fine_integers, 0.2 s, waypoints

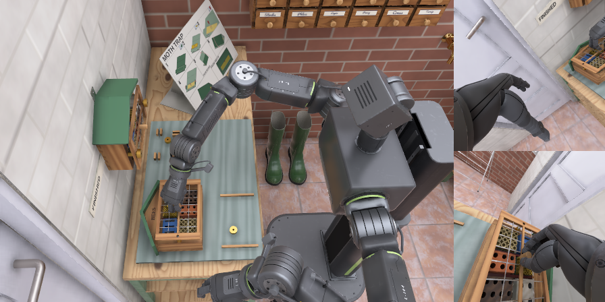R 580 49 940, 3 1 -100, 42 91 2, 7, tips 13 28 104, 19 47 105, 5 48 105, -8 36 47, -19 35 43. L 447 352 1139, 0 0 -100, -100 0 0, 81, tips 13 11 103, 20 -89 104, 6 -90 105, -8 -34 56, -18 -33 50. Base. Camera 457 539 1953, -3 -56 -83, -100 4 1
58033,4868,93966,6695,30462,297,680,1255,2781,10419,1933,4690,10487,494,4752,10525,-826,3587,4716,-1855,3496,4269,44713,35235,113868,22198,-22191,-8,8060,1270,1062,10321,1967,-8898,10428,553,-8952,10525,-845,-3385,5553,-1794,-3252,5021,0,0,0

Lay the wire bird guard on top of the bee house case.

58049,4873,93188,6693,30457,304,0,1221,3610,10188,1845,4276,10333,481,4257,10309,-836,3629,4759,-1810,3516,4341,44710,35224,113872,22200,-22192,-21,8060,1261,1034,10330,1974,-8904,10425,559,-8953,10525,-824,-3384,5633,-1734,-3258,5058,-2,-6,2
